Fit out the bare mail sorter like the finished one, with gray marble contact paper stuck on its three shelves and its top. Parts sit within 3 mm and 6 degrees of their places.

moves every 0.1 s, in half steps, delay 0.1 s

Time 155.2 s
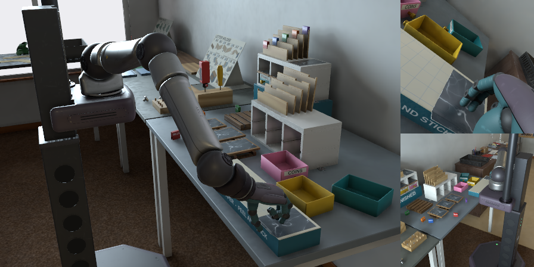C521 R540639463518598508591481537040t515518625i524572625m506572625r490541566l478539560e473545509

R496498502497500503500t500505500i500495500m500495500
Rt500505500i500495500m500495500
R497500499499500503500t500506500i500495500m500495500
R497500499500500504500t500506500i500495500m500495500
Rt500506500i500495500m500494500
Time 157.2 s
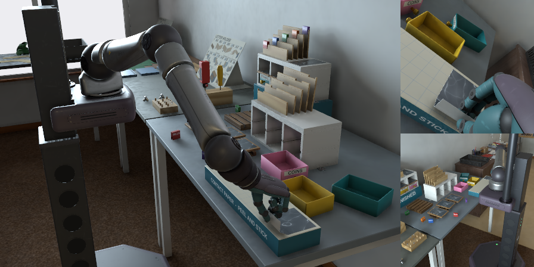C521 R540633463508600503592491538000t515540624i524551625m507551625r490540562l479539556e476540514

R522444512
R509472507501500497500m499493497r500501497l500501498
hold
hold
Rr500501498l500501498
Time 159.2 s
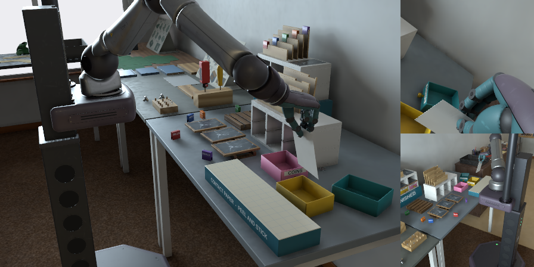C521 R565591495523597511590474535000t515540624i524551625m507550625r490542556l478542551e476511534

R556464624
R554466625501502497500
R553466627501502497500
R553468627
R551470628502502495500e496474558
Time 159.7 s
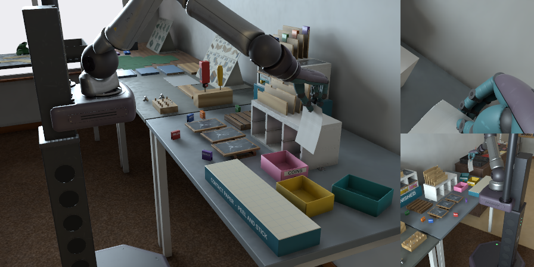C521 R577583521525596512590473534000t515540624i524551625m507550625r490542556l478542551e478503548

R551470628e497478555
R547474630500502496500
R547474630500502496500
R546478632500502496500
R546482630500502496500
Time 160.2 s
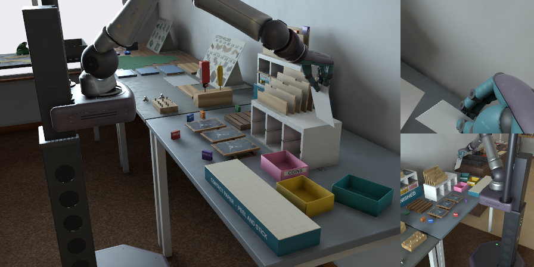C521 R588577548527595513590470532000t515540624i524551625m507550625r490542556l478542551e478499561

R544486631500502494500
R541492630500502494500i499496499m499493496r500501500
R535502620500502494500
R526512600e508508540
R516516569498502496500e506506524
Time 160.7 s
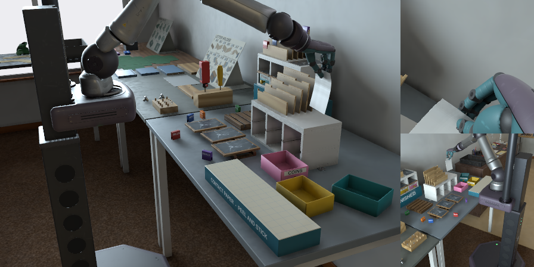C521 R598574575531594512589467531000t515540624i524552625m507550625r490543556l478542551e481499573

Re503502512
R501506513
hold
hold
hold
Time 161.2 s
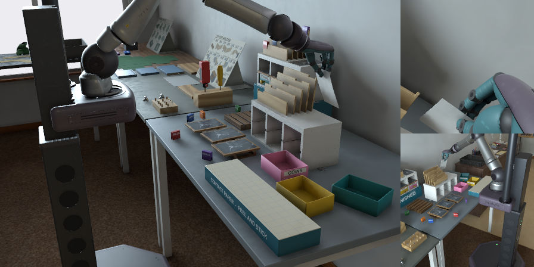C521 R601576584532594511589466531000t515540624i524551625m507550625r490543556l478542551e482500576

hold
R497500499
R497506499500496500500
R497516497498488501500
R494534496494480502500
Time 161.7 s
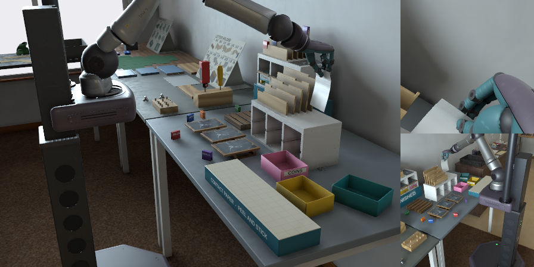C521 R601576584532594511589466531000t515540624i524551625m507550625r490543556l478542551e482501576

R489550494492474506500
R479562491490476513500
R467566488490484517500
R457568485490492522500
R452570483490496524500
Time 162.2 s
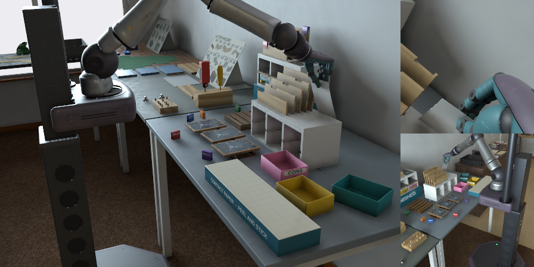C521 R598586583525596510585473546000t515540624i524551625m507550625r490543556l478542551e486505574

R454570482490498524500
R454568484490500524500
R460564486492500523500
R464560487491500521500e511514515
R474556489494500518500e510516509
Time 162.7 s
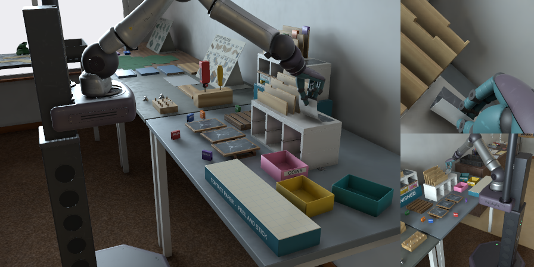C521 R588601579508600504587491548000t515540624i524551625m507550625r490543556l478542551e488508578

R482548492496500510500
R490536496
hold
hold
hold
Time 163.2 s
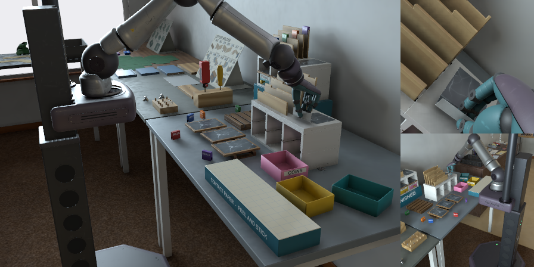C521 R584610578500600501587499548000t515540624i524551625m507550625r490543556l478542551e491511578

hold
R498500501500504500500
R498500501500508500500
R499500503500512500500
R498502501500512500500
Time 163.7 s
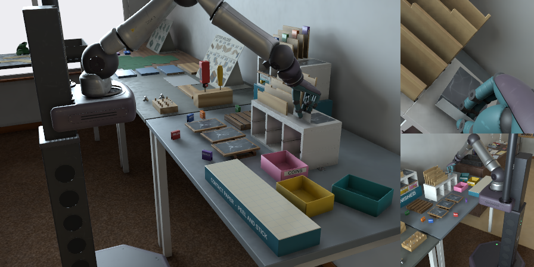C521 R584610578500600501589500546000t515540624i524551625m507550625r490543556l478542551e491511579

R498502501
hold
hold
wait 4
R497502499
hold
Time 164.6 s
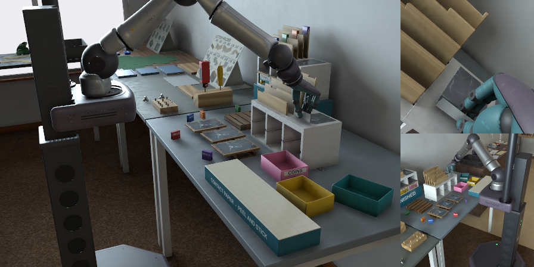C521 R584610578500600501591500542000t515540624i524551625m507550625r490543556l478542551e490510580

hold
hold
hold
R497504499
R497508499
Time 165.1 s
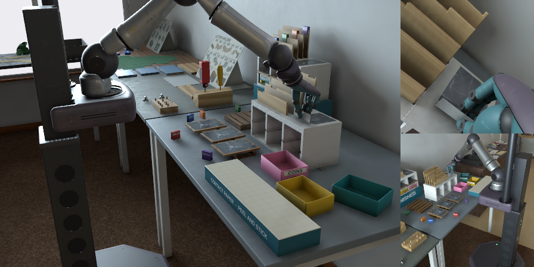C521 R584610578500600501591500542000t515540624i524551625m507550625r490543556l478542551e490511580

R497512499
R497514499
R497514499
R497512499
R497508499
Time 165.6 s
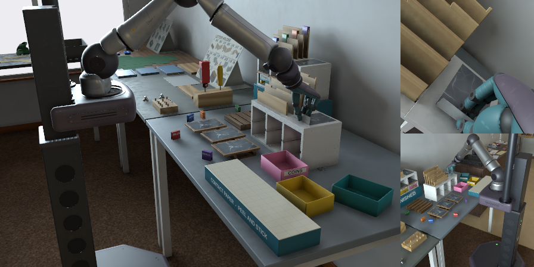C521 R584612578500600501591500542000t515540624i524551625m507550625r490543556l478542551e491511580

hold
hold
R497502499t500505498i499498499m499497498
R497498499t500501500i500500501m500500501
Rt500498500i500502500m500502500
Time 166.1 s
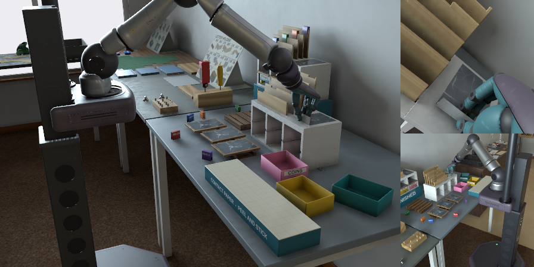C521 R584612578500600501591500542000t515539624i524551625m507550625r490543556l478542551e491512580

R495498498t500496500i500505500m500504500
R482498492t500492500i501511501m500511500r500499502l500499501
R467498488i500509500m500510500r500500504l501497503
R454498484t500497500i500505500m500506500r500499504l500498504
R452496483i499500499r500497504l501498506
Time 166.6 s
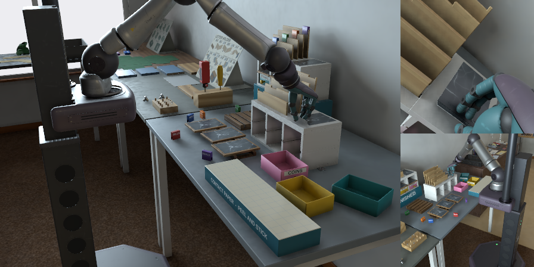C521 R581612576500600501591500542014t515531625i524561626m507561625r490543559l478540552e490510579

R463482485r500497504e472464490
R482468492r500499504l501500504e475470502
R521468509498504501500r500500504e495494519
R558482524498506501500r500500502l500500502
R586496534498510501500r500500502
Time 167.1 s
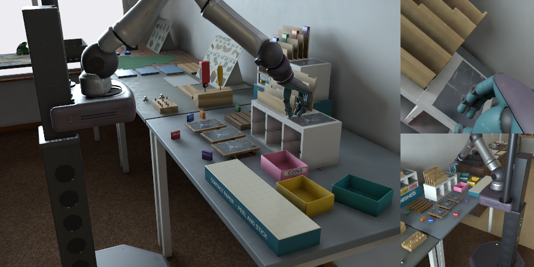C521 R578607575500600501591500541013t515532624i524561625m507561625r490540565l479539559e485504578

R593508535500510500500
R571522529500508500500
R545534520
R519536509499502498500
R508530503
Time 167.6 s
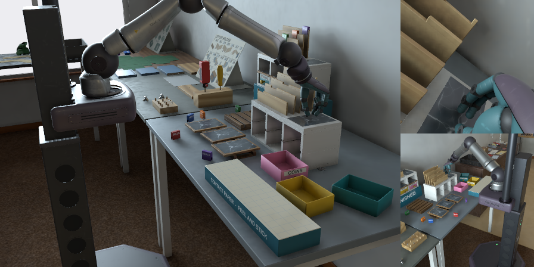C521 R593610581499600500593501536013t515532624i524561625m507561625r490540566l478539560e494516585

R500520500
hold
Rt499501500
hold
Rt499501500
hold
Rt499488500i500512500m500512500
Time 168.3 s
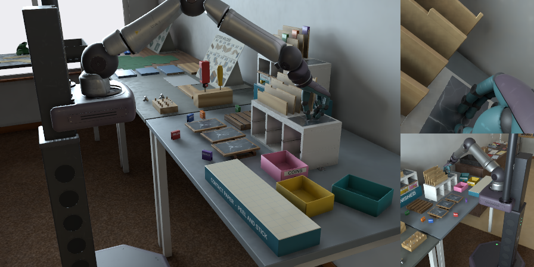C521 R594613581500600500593500536014t515532624i524561625m507561625r490540566l478539560e495519585

Rt499473499i500524500m500524500
Rt499455497i501531501m500531501
Rt501450494i500541497m499538499
Rt501465493i499536495m499534498
Rt500493499i498520495m499529496
